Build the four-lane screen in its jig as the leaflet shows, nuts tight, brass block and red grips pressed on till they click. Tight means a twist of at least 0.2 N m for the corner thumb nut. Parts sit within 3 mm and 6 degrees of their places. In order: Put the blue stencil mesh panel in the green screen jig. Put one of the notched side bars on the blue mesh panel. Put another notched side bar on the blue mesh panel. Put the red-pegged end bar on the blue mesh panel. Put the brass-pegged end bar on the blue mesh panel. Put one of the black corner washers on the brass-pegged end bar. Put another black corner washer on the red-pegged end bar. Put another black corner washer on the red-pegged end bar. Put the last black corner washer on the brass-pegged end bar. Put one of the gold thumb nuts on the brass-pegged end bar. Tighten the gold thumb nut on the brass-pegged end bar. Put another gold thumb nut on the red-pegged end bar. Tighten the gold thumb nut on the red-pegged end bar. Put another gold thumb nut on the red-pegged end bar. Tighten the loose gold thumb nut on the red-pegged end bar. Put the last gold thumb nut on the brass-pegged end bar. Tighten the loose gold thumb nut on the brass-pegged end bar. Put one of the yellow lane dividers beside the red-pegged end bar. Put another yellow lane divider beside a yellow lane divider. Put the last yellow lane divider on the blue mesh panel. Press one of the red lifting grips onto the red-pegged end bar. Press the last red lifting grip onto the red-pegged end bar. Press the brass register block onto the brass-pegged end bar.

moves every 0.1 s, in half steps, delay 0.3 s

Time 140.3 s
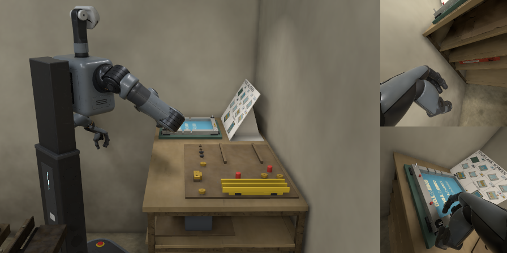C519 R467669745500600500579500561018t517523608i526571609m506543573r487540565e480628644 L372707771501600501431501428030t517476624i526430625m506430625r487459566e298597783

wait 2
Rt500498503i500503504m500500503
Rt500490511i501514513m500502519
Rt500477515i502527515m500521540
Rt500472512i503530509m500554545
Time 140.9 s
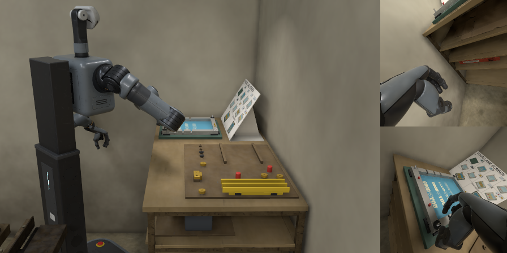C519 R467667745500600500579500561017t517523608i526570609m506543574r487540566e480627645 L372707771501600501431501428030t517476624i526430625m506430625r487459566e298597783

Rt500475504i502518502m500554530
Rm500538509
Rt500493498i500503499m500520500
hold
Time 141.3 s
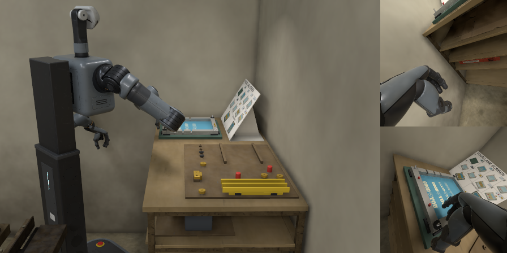C519 R467667745500600500579500561075t517498624i529601625m506576622r487540566e480627645 L372707771501600501431501428030t517476624i526430625m506430625r487459566e298597783

hold
hold
hold
hold
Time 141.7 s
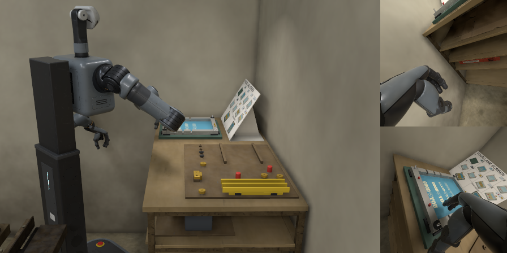C519 R467667745500600500579500561096t517487622i529606624m506607625r487540566e480627645 L372707771501600501431501428030t517476624i526430625m506430625r487459566e298597783

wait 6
R512498486t500505502i500499501m500499500e509488483
R524496469t500513502i499494501m500493500e513478462
R541494445t500517502i499489501m500488500
R557492424i499486501m500488500
R567492411t500510500i499488500m500488500
R571494406t500510500i499488500m500488500e497416387
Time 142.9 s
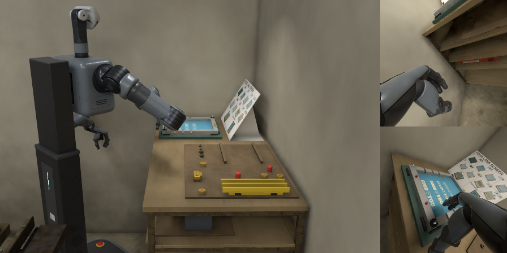C519 R470666742500600500579500561096t517492623i529604624m506605625r487540566e482625641 L372708771501600501431501428030t517476624i526430625m506430625r487459566e298597783

R572496404t500512500i499489500m500488500e491396395
R572498404t500504500i499489500m500488500e482384407
R572500404t500502500i500495500m500495500e477368426
R572500404t500502500i500496500m500495500
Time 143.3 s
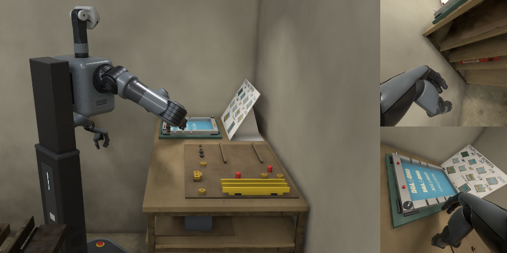C519 R484665723500600500579500561063t517508624i527587625m506589625r487540566e482611618 L372707771501600501430501428030t517476624i526430625m506430625r487459566e298597783

R575502405
R572510407t500503500
R562520417t500502499i500498499m500498499
R551530432i500500499m500499500
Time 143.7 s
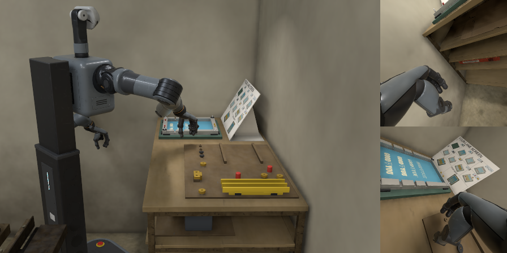C519 R501664700500600500579500562047t517515624i526577625m506578625r487540566e476575601 L372707771501600501430501428030t517476624i526430625m506430625r487459566e298597783

R530534458i500501500
R512532483m500501500
R503520498
hold
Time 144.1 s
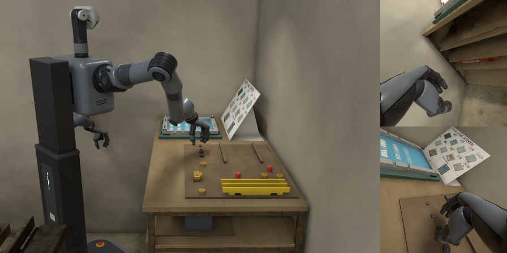C519 R513668684500600500579500562042t517517623i526575624m506576624r487540566e473563603 L372707771501600501431501428030t517476624i526430625m506430625r487459566e298597783

hold
R500498500
hold
hold
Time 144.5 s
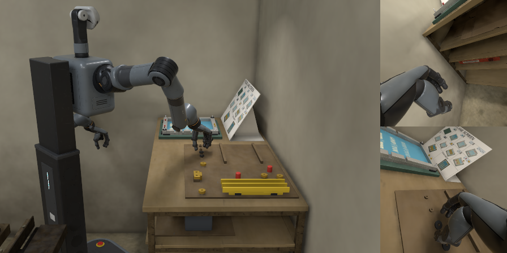C519 R514673682500600500579500562043t517517623i526577625m506577624r487540566e474567601 L372707771501600501431501428030t517476624i526430625m506430625r487459566e298597783

hold
R500510500t500505500i499495500m500495500
R499520498t500510500i499489500m500489500
R499526498t500511500i499488500m500488500
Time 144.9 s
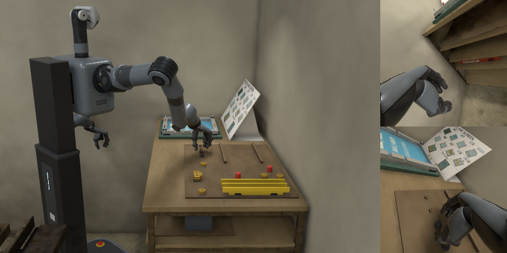C519 R514673682500600500579500562043t517517623i526577625m506577624r487540566e474567601 L372707771501600501431501428030t517476624i526430625m506430625r487459566e298597783

R499524498t500510500i499489500m500489500
R500514500t500507500i499495500m500495500
Rt500501500i500497500m500497500
Rt500499500m500499500
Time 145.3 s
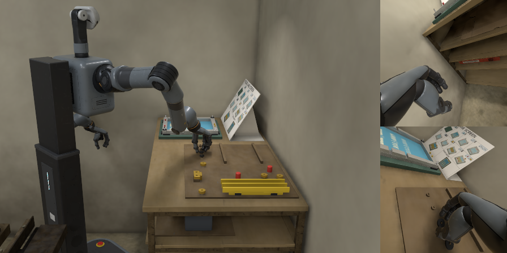C519 R514678682500600500579500562020t517528623i525565625m506565624r487540566e474573600 L372707771501600501431501428030t517476624i526430625m506430625r487459566e298597783

Rt501503499i500496499m500497499r500500499
Rt501509497i500495498m500496498r500500497
Rt501510497i500495498m500496498
Rt501511497i500494498m500495498r500500497
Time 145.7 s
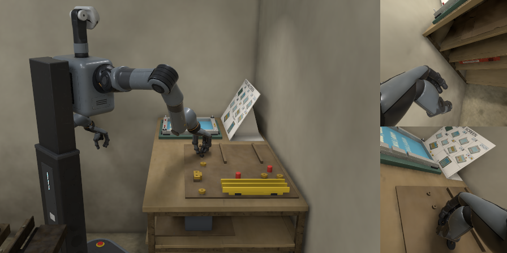C519 R514678682500600500579500562018t517528623i525563625m506562625r487540566e474574599 L372707771501600501431501428030t517476624i526430625m506430625r487459566e298597783

Rr500500497
hold
Rr500500497
hold
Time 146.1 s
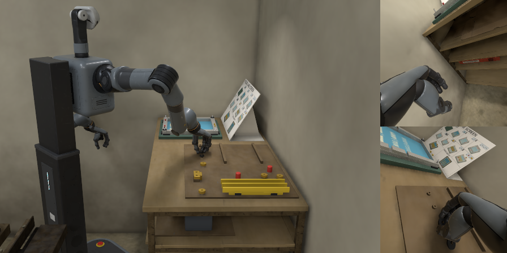C519 R514678682500600500579500562015t517530623i525562624m506561624r487540563e474574599 L372707771501600501431501428030t517476624i526430625m506430625r487459566e298597783

Rr500501497
R500498500
R500482500
R498462504r500501498
R488442527500498500500
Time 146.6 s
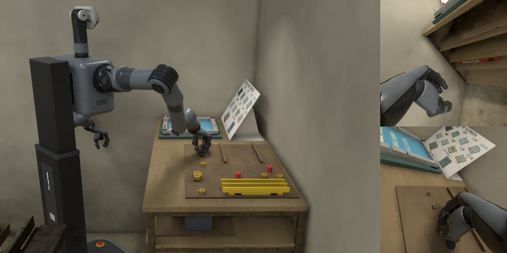C519 R514678682500600500579500562014t517530623i525561624m506561624r487541559e474574599 L372707771501600501431501428030t517476624i526430625m506430625r487459566e298597783

R478432556
R468446585502496499500
R460468604
R456484612500496500500e535644521
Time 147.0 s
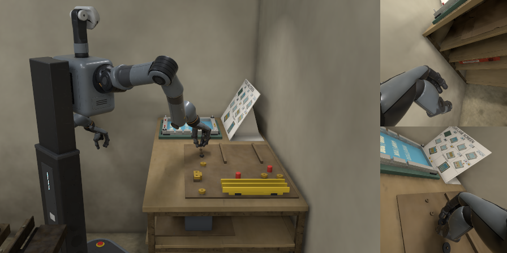C519 R513669686500600500578500562014t517530623i525561624m506561624r487542557e474566601 L372707771501600501431501428030t517476624i526430625m506430625r487459566e298597783

R456490614498494501500
R452492617500494500500
R451494618499494498500
R450496617499494498500
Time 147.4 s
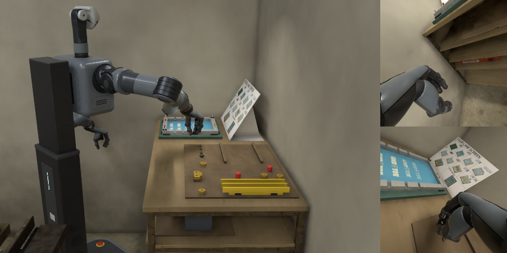C519 R504662708500600501577499564014t517530623i525561624m506561624r487542556e478585603 L372707771501600501430501428030t517476624i526430625m506430625r487459566e298597783

R453498614500496500500
R454498613503496500500e511552617
R454498616502494499500e505536619
R454498616502494499500e495530619
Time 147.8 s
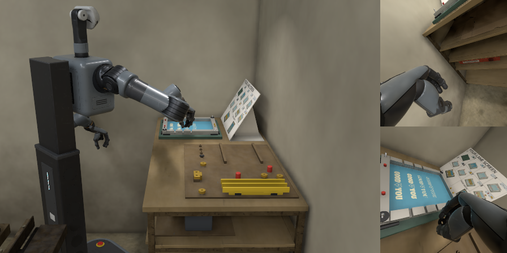C519 R494661734500600500574500567014t517530623i525561624m506561624r487542556e485610623 L372707771501600501431501428030t517476624i526430625m506430625r487459566e298597783

R453498614502494499500e486522618
R453500614e480512616
R453500614501496502500e473504614
R454500613501496502500e465498610
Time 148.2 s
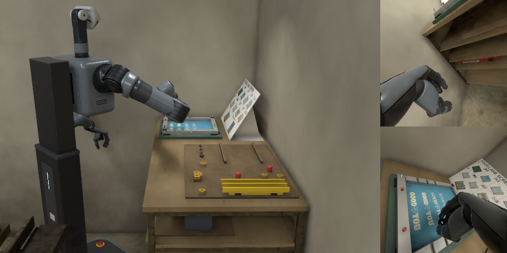C519 R484661759500600500571500570014t517530623i525561624m506561624r487542556e486619650 L372707771501600501431501428030t517476624i526430625m506430625r487459566e298597783

R456502612503496500500e458492605
R458504605503496500500e454488593
R464508590503496500500e454486580
R479514557
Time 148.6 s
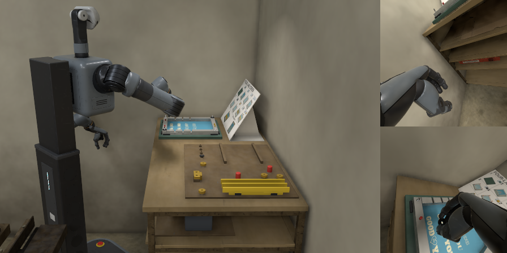C519 R473661785500600499569501572014t517530623i525561624m506561624r487542556e480620675 L372707771501600501431501428030t517476624i526430625m506430625r487459566e298597783

R491520527
R502516509503500500500
R503506500
hold
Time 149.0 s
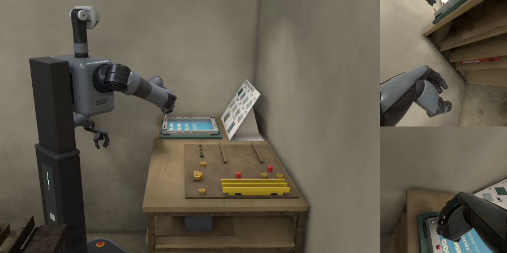C519 R466663801500600500567501574014t517530623i525561624m506561624r487542556e470617693 L372708771501600501431501428030t517476624i526430625m506430625r487459566e298597783

hold
hold
R498502504
R495504507
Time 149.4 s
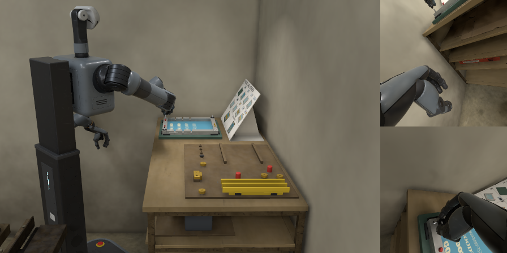C519 R467665802500600500567500574014t517530623i525561624m506561624r487542556e469618694 L372707771501600501430501428030t517476624i526430625m506430625r487459566e298597783

R492506509
R492506509
hold
R498500501
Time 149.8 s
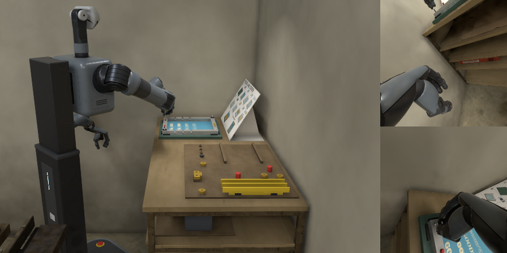C519 R466666803499600501567500574014t517530623i525561624m506561624r487542556e468618695 L372707771501600501431501428030t517476624i526430625m506430625r487459566e298597783

hold
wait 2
R499504498
R500508500
R500510500
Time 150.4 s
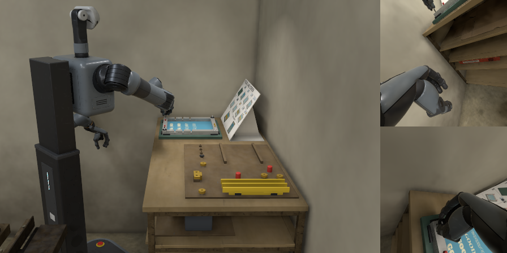C519 R465666804500600501567500574014t517530623i525561624m506561624r487542556e467618696 L372707771501600501431501428030t517476624i526430625m506430625r487459566e298597783

R500510500
R502512499
R500512500
R499510498i500495499m500497499r500501500
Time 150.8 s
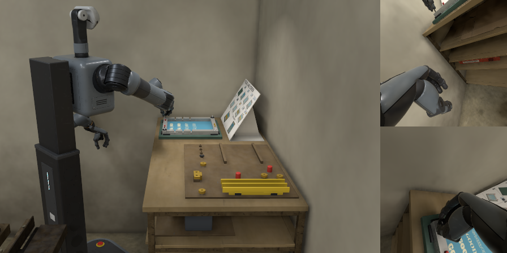C519 R465667804500600501567500574014t517530623i525561624m506561624r487542556e467618696 L372707771501600501431501428030t517476624i526430625m506430625r487459566e298597783

R499506498
hold
Rt500504499
R500500500t500503500m500497500
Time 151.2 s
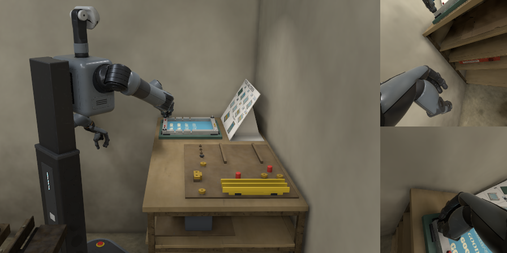C519 R465670804500600501567500574006t517536621i525559624m506559623r486543556e466619696 L372707771501600501431501428030t517476624i526430625m506430625r487459566e298597783

Ri500496499
Ri500496499
Rt501505499i500495499m500496499
hold
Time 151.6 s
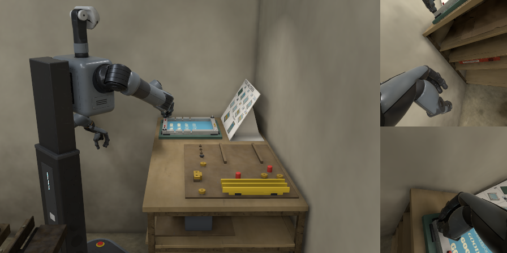C519 R465670804500600501567500574006t517536622i525559624m506558623r486543556e466619696 L372707771501600501431501428030t517476624i526430625m506430625r487459566e298597783

hold
R499500498t500504499i500496499m500497499
Rt500501500i500499500m500499500
Rt500499500i500501500m500501500
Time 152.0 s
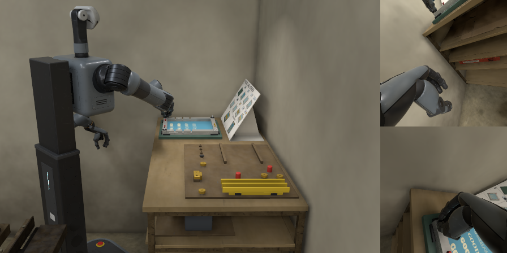C519 R465670804500600501567500574005t517536622i525558624m506558624r486543556e466619696 L372707771501600501431501428030t517476624i526430625m506430625r487459566e298597783

Rt500498500i500502500m500502500
Rt500497500i500502500m500502500
R499496498t500497500i500502500m500502500
R500480500t500492501i501507500m500508500r500499502
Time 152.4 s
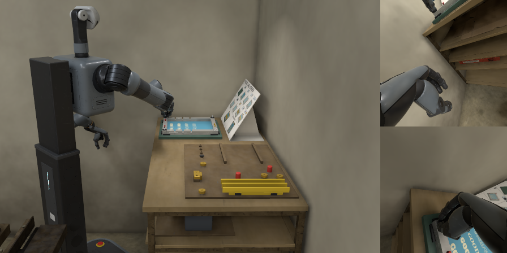C519 R465669804500600501567500574006t517536622i525559625m506559625r486543556e466619696 L372707771501600501431501428030t517476624i526430625m506430625r487459566e298597783

R503466495t500486501i501512500m500514500r500498506
R516466459500502500500t500485501i501514500m500514500r500497507
R529476421r500498506
R540486396500504500500r500500504
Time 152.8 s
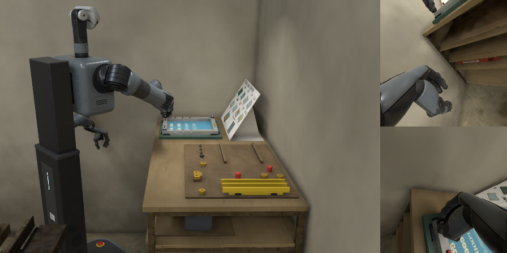C519 R465668804499600501567500574014t517532623i525563625m506563625r486543557e467619696 L372707771501600501431501428030t517476624i526430625m506430625r487459566e298597783

R546492384r500500503e553512396
R545498383498504501500e547504389
R543500384498504501500e536502387
R543500384498506501500e528496384
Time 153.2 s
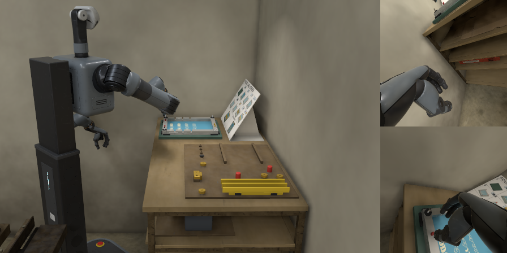C519 R470662790500600501568499573042t517518624i526576625m506576625r487540564e475621682 L372707771501600501431501428030t517476624i526430625m506430625r487459566e298597783

R544500381e521488381
R544500381497504500500e514478379
R546502381497506500500e507468380
R545502383498506501500e498458379
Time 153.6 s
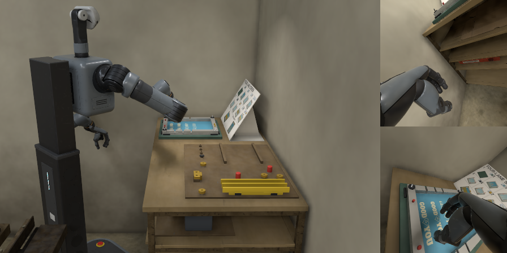C519 R481662761500600501571499570043t517517624i526577625m506577625r487540566e485621651 L372707771501600501430501428030t517476624i526430625m506430625r487459566e298597783

R543502384498506501500e492442381
R543502384
R545502383500504500500
R545502383500506500500
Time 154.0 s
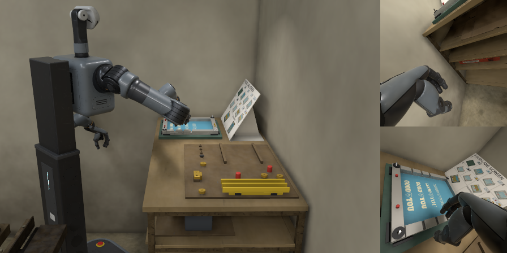C519 R489662738500600501573499568043t517517624i526577625m506577625r487540566e485615631 L372707771501600501430501428030t517476624i526430625m506430625r487459566e298597783

R545502383499506498500
R543504387499504498500
R541506391500504500500
R542508392e470324536
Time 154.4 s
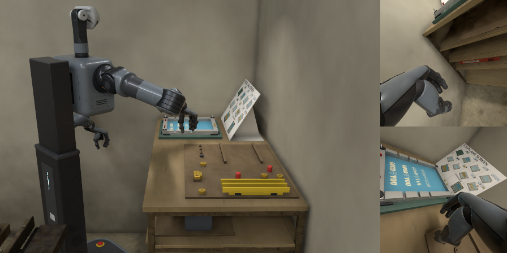C519 R499662713500600501576499566043t517517624i526577625m506577625r487540566e480595606 L372707771501600501430501428030t517476624i526430625m506430625r487459566e298597783

R541514391498502501500
R540524396498504501500
R533538410500504503500
R519542444500504503500
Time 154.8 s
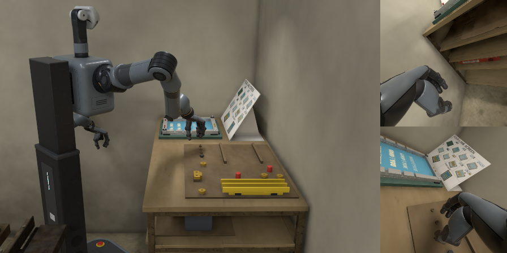C519 R508663688501600501577498564043t517517624i526577625m506577625r487540566e473559604 L372707771501600501430501428030t517476624i526430625m506430625r487459566e298597783

R507538477
R500522497
R500506503
hold
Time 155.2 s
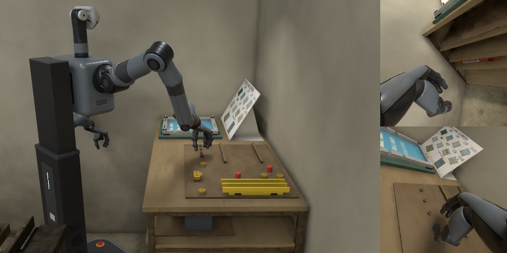C519 R514670670500600501578500562043t517517624i526577625m506577625r487540566e470555603 L372707771501600501431501428030t517476624i526430625m506430625r487459566e298597783

hold
hold
hold
hold
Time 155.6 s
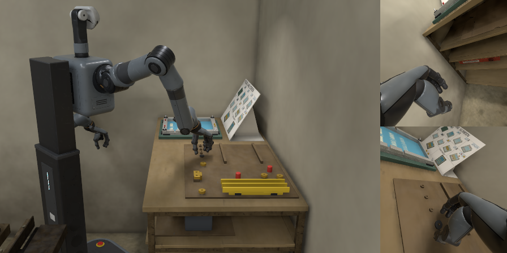C519 R514673670500600500579500562043t517517624i526577625m506577625r487540566e471557603 L372708771501600501431501428030t517476624i526430625m506430625r487459566e298597783

R500510500t500503500i500497500m500498500
R499520498t500508500i499492500m500492500
R499524498t500512500i499488500m500488500
R500522500t500511500i499488500m500488500
